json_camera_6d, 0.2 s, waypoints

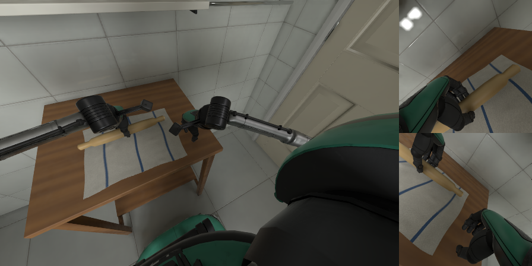R -34 4 529, -8 61 79, -48 -71 51, 36, tips 15 22 124, 21 72 125, 4 73 125, -12 73 122, -28 75 109. L -268 -13 508, -10 56 82, 45 76 -47, 30, tips 16 -24 124, 21 -69 125, 4 -69 125, -12 -67 121, -27 -66 109. Base. Camera 476, 8 -61 -79
{"right": {"position": [-0.034, 0.004, 0.529], "rotation": [-0.874, 0.339, -0.348, -0.480, -0.714, 0.509], "gripper": 0.036, "thumb": [0.015, 0.022, 0.124], "index": [0.021, 0.072, 0.125], "middle": [0.004, 0.073, 0.125], "ring": [-0.012, 0.073, 0.122], "little": [-0.028, 0.075, 0.109]}, "left": {"position": [-0.268, -0.013, 0.508], "rotation": [0.888, -0.319, 0.330, 0.448, 0.761, -0.469], "gripper": 0.030, "thumb": [0.016, -0.024, 0.124], "index": [0.021, -0.069, 0.125], "middle": [0.004, -0.069, 0.125], "ring": [-0.012, -0.067, 0.121], "little": [-0.027, -0.066, 0.109]}, "base": [0.000, 0.000, 0.000]}

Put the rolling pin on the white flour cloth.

{"right": {"position": [-0.034, 0.004, 0.529], "rotation": [-0.874, 0.339, -0.348, -0.480, -0.715, 0.509], "gripper": 0.036, "thumb": [0.015, 0.022, 0.124], "index": [0.021, 0.072, 0.125], "middle": [0.004, 0.073, 0.125], "ring": [-0.012, 0.073, 0.122], "little": [-0.028, 0.075, 0.109]}, "left": {"position": [-0.250, 0.013, 0.520], "rotation": [0.888, -0.319, 0.330, 0.450, 0.750, -0.485], "gripper": 0.015, "thumb": [0.016, -0.048, 0.116], "index": [0.021, -0.054, 0.121], "middle": [0.004, -0.061, 0.123], "ring": [-0.012, -0.064, 0.120], "little": [-0.027, -0.066, 0.109]}, "base": [0.000, 0.000, 0.000]}
